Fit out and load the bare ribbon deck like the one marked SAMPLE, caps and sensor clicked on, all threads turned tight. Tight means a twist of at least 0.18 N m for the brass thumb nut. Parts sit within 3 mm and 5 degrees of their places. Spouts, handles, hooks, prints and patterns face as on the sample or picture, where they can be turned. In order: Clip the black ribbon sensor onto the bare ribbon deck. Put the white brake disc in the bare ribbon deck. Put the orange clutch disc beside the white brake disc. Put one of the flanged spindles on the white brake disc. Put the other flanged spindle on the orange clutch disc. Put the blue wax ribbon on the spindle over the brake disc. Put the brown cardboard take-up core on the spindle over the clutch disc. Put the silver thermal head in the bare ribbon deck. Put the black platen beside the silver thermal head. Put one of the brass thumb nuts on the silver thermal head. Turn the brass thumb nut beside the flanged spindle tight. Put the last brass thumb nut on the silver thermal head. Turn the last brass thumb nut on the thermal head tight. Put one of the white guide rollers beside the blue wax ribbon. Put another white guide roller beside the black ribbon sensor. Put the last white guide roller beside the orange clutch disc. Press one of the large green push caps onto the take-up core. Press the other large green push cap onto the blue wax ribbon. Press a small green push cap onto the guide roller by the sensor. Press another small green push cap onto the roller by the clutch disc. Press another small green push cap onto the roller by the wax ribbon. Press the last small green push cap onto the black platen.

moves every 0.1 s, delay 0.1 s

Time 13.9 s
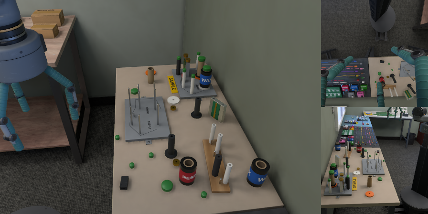C538 R435593354500600501427500568128e394493386

hold
B503497499
B512490495
B524480490
B535471485
B542465482
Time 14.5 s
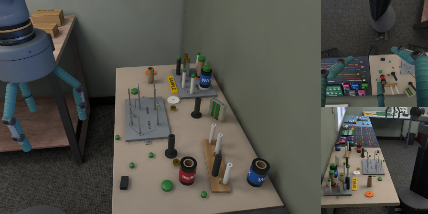C538 R445592353501600501429500570128e406493386

B546463480
B546465481
B542468483
B534475486
B523484490
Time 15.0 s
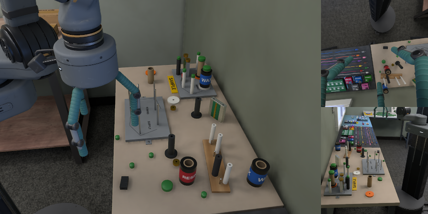C538 R473593350500600501434499575128e435493386

B508494495
hold
hold
hold
hold
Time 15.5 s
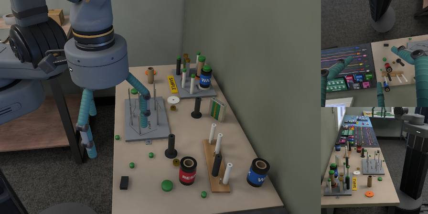C538 R474593349500600501434500575128e437493385

hold
hold
hold
hold
hold
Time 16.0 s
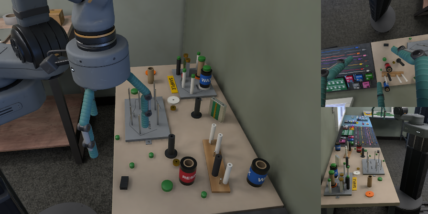C538 R474593349500600501434500575128e437493385

R500501500
R500504500e500505500
R500510500e500511500
R500516500e500517500
R500522500e500520500
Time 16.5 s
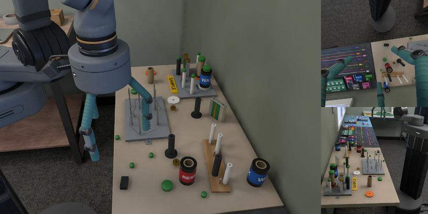C538 R474597349500600501434500575128e437497385

R500526500e502522499
R500525500e501522499
R500524500e500522500
R500522500e500522500
R500521500e500521500
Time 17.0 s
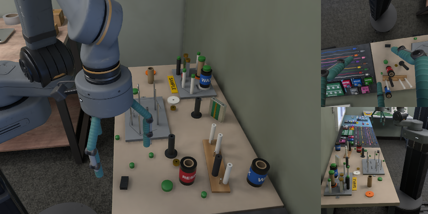C538 R474610349500600501434499575128e438509385

R500520500e500520500
R500520500e500520500
R500520500e500520500
R500519500e499520501
R500520500e500521500
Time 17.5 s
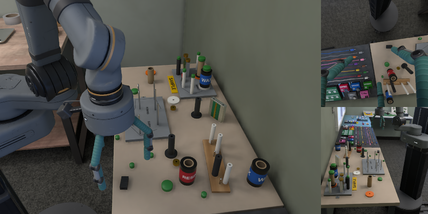C538 R474621349500600501434499575128e438519385

R500520500e500521500
R500520500e500521500
R500520500e499521500
R500521500e500521500
R500519500e499521501
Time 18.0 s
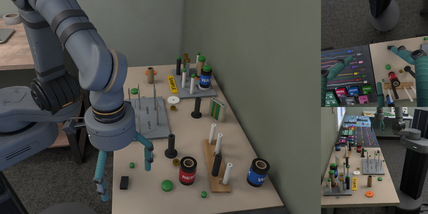C538 R474633349500600501434499575128e438531385

R500514500e498520502
R500508500e498513502
hold
hold
hold
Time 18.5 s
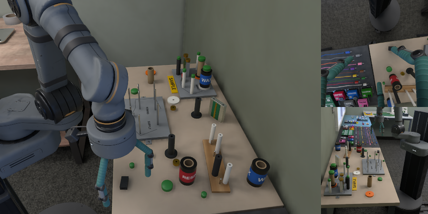C538 R474636349500600500434500575128e437536386

hold
hold
R499501503497505500460
R499501507494510500460
R499501511493514499460
R499501511492516499460
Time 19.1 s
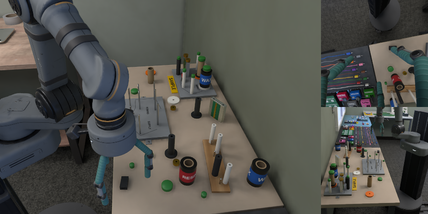C538 R474637351500600495442504581120e436536391

R499502511491516499460
R499502511491516498460
R499501511491516497460
R499501511492516497460
R499502511492516497462
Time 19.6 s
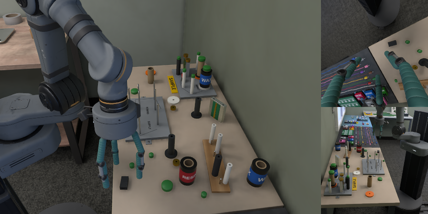C538 R473637357500598479469520593076e433536402

R500502511491516496500
R499502512491515495500
R499501512491515495500
R498501511492516495500
R499502511492516494500
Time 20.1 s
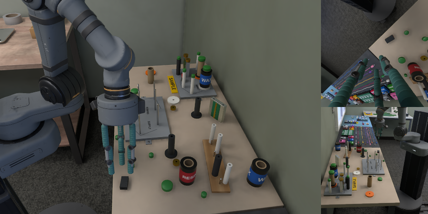C538 R473638362499593464498536593043e431536411

R499502511491515493500
R499502511491515493500
R499503511491515492500
R499505511491514492500
R498506511492514492500
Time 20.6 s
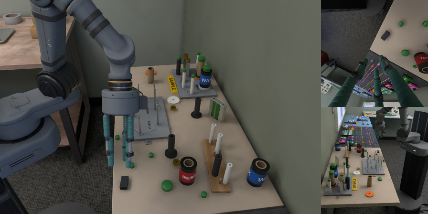C538 R472639368498586449528549582043e432537418

R498506511492514491500
R499507510491514490500
R499509510491513490500
R500511509492513490500e515511515
R499513509492513489500
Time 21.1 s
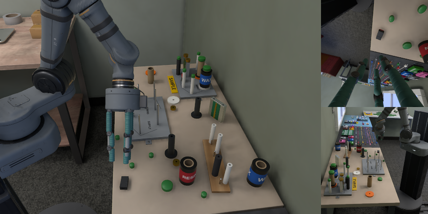C538 R472643373498577436555555563043e439541425

R498515508491512489500
R499517508491511488500
R500521507491511488500
R499525506492511488500
R499530504492510488500
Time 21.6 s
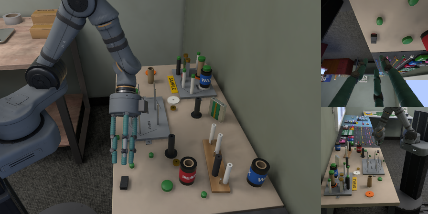C538 R471653377497565424577550540043e452552433

R499534503492509488500
R499530502495506492500
R500522501498503496500
R500511500
hold
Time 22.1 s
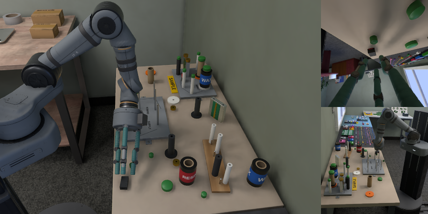C538 R471667378497557418588541525043e462567438

hold
hold
hold
R499505498
R497510497
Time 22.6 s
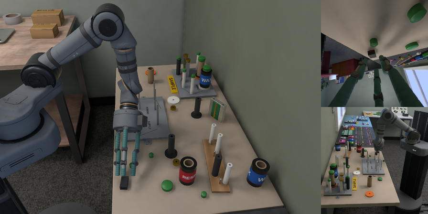C538 R471667378497558418588541526043e462568437

R498513498
R499512499500500499493
R500507500
R500503500500500500500
hold
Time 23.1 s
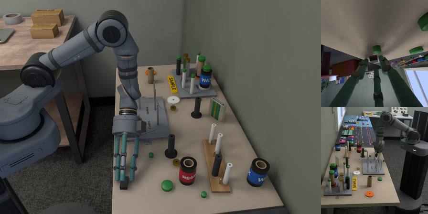C538 R470672377497558418588540525035e465572437

hold
R500500500500500500482
hold
hold
hold
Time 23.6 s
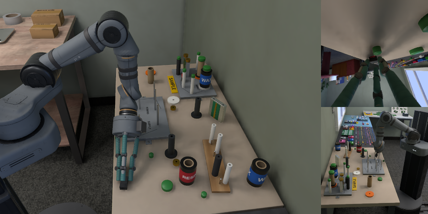C538 R470673377497557418588541525029e465572437

hold
hold
hold
hold
R500492500
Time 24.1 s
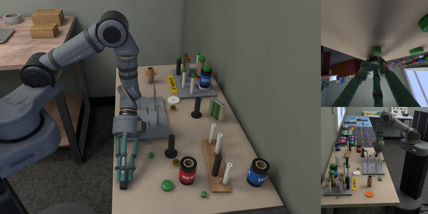C538 R470673377497557418588541525028e465572437

R500483500501499502500
R500470500504497507500
R500460501506495513500
R500457502507494515500
R501460505507494515500
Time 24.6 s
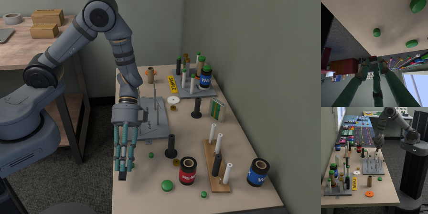C538 R470656378493564423579551535028e455554434

R501465509507493515500
R501469513508493515500
R501474516508493515500
R501478520509493515500
R502483524509492515500
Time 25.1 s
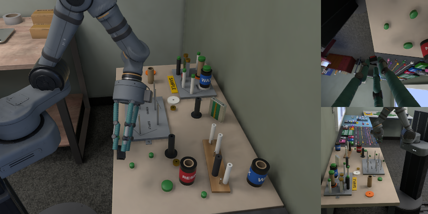C538 R471641386485572433558562554028e444543432

R502486526509492514500
R502489528509492514500
R503492530510492514500
R503495533510491513500
R503497535511491512500
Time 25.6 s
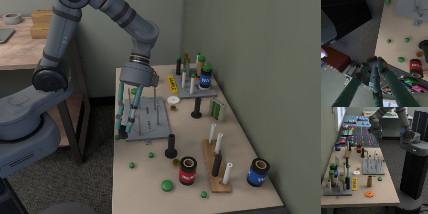C538 R472635401476579443532562572028e444542434

R502498536511491512500
R503499535511491512500
R503499535511491512500
R503499536512491511500
R503499536512491511500
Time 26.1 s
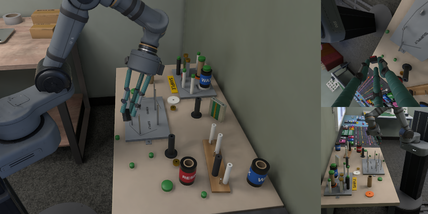C538 R474634421468583455506549587028e449545438

R503499535512491510500
R503499535512491510500
R502500534512491510500
R502502532513490509500
R502505531513490509500
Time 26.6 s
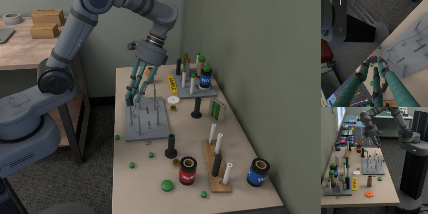C538 R475634439459585468482527595028e456549441

R503508528513491509500
R503512526513491508500
R502516523514491507500
R501519520514491507500
R501524517514490507500
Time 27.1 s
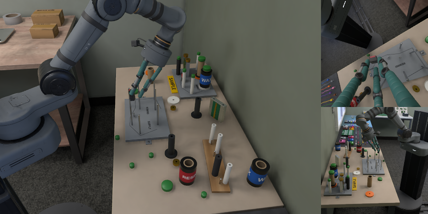C538 R476641453451585480463500593028e464556444

R501528514515490507500
R501533510515491506500
R500536506514492505500
R500531503510494503500
R500522501506497502500
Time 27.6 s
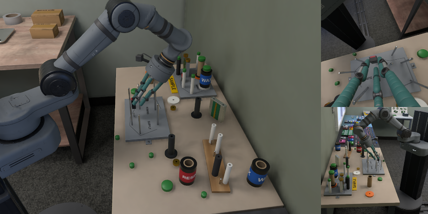C538 R477657458443582492450474583028e473565445

R500512500
R500506500
hold
hold
R500500499
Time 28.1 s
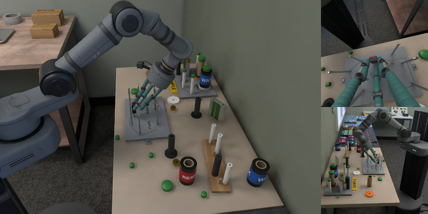C538 R477661458443582494450472582028e474567445

hold
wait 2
R500501500
R500503500500500501500
R499504500499500502500
R499505500499500503500
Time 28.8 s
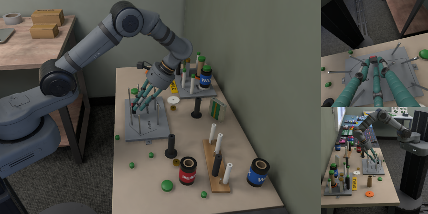C538 R477662457442581493450471582028e475568445

R500505500
R500506500
R500505500
R500505500
R500506500
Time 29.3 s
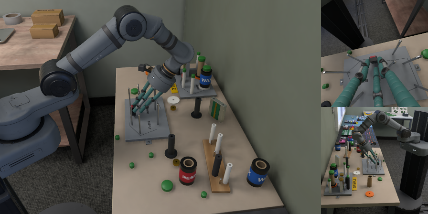C538 R476664458440580493451471582028e477571445

R500506500
R500505500
R500505500
R500505500
R500505500
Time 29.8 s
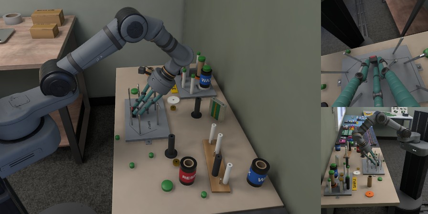C538 R476667458440580493451471582028e478572446

R500507500
R500509500
R500511500
R500513500
hold
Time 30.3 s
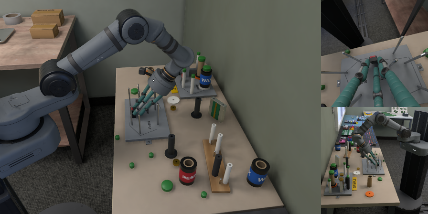C538 R476668458439579493452470582028e479574446

R501510500
R501508499
R501506499
R501504500
R501502500
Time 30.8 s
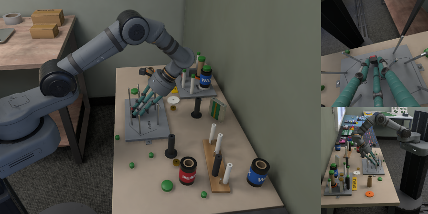C538 R476668458439579493452470582028e479574445

R501500500
R501498500
R501497500
hold
hold
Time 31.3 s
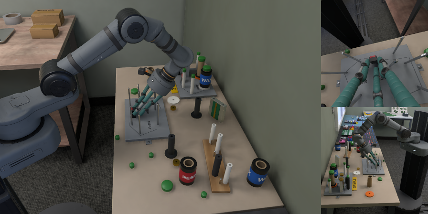C538 R476668458440580493451471582028e478572445

R500500500500500500500
hold
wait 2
R500500500500500500510
hold
hold
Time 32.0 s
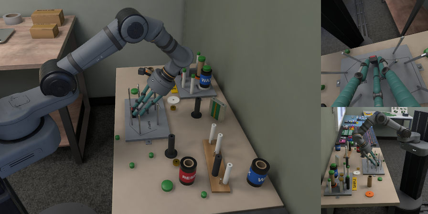C538 R476668458440580493451471582036e478572445

hold
R501497500
R502490500500499500500
R503484500
R504483501
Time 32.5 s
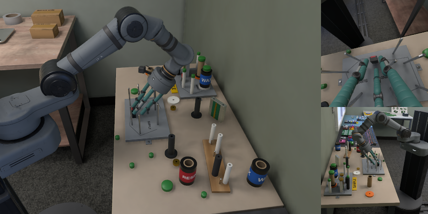C538 R477664458441580493450471582038e477570445

R503484500
R502484500
R500479500
R500467500499501499500
R503457503499502497500
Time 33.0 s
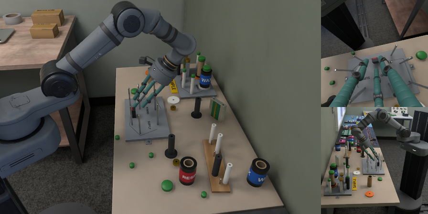C538 R478652458441581493451471582038e474564443

R509454508499503493500
R517460515498505490533
R527471523498506487500
R534484530498507485500
R538495534498508485500
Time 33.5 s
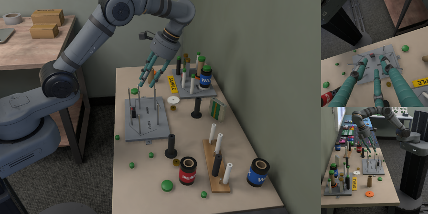C538 R489634467459591495454484587052e468559444

R539504534499508485500
R539513533500508484500
R537522531500508484500
R532531528501508485500
R528538523501507486500
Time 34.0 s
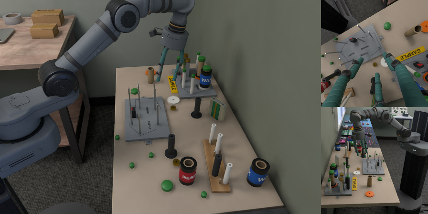C538 R508642483483599497464497593071e470568454

R521544517501505488500
R515548512502504490500e492512514
R511549508502504492500e493513511
R507544505501503494500
R504532502
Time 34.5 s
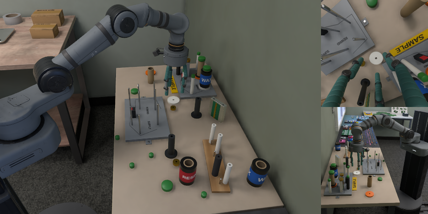C538 R515665489498600499472501596071e468575461

R502520500
R501509500
R500503500501500499500
hold
hold
